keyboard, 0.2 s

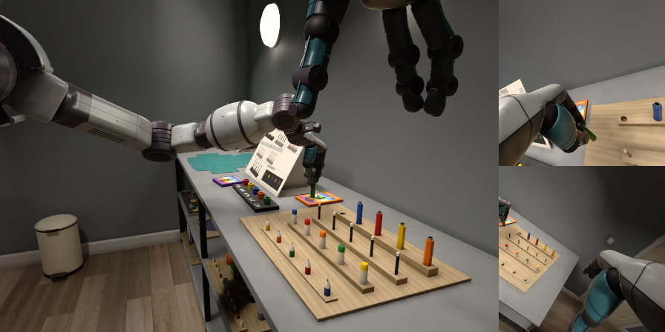R 114 9 315, 0 100 0, 93 0 37, 119, tips 21 -14 152, 30 130 154, 6 130 155. L 203 281 992, 2 100 3, -66 3 -75, 0, tips 21 -43 153, 24 -72 155, 9 -54 80. Base. Camera 415, 0 23 97, 100 2 0

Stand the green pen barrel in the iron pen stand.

L> a39 r6 w22
